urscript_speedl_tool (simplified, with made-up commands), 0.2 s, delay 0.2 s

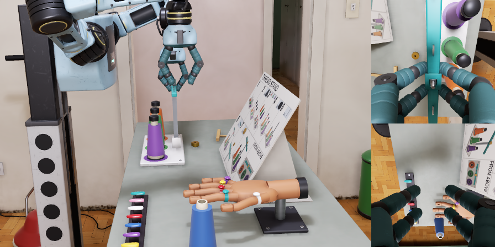R -17 201 1144, 0 100 0, 100 0 2, 32, tips 18 -24 131, 19 24 131, -19 24 131, -19 -24 131. L -46 289 1491, 1 100 0, -100 1 -3, 10, tips 18 13 130, 19 -13 130, -19 -13 130, -19 13 130. Base. Camera 510, -1 27 96, 100 3 0

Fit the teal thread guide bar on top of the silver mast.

right: speedl(in_tool([0.000, 0.000, 0.000, 0.00, 0.00, 0.00]), a=5)
right: rq_move(182)
right: set_thumb([0.000, 0.000, 0.000])
right: set_index([0.000, 0.000, 0.000])
right: set_middle([0.000, 0.000, 0.000])
right: set_ring([0.000, 0.000, 0.000])
left: speedl(in_tool([-0.001, 0.001, -0.006, 0.00, 0.00, 0.00]), a=5)
left: rq_move(207)
left: set_thumb([0.001, 0.036, 0.004])
left: set_index([0.000, -0.041, 0.004])
left: set_middle([0.000, -0.041, 0.004])
left: set_ring([0.000, 0.038, 0.004])
set_base([0.000, 0.000, 0.00])
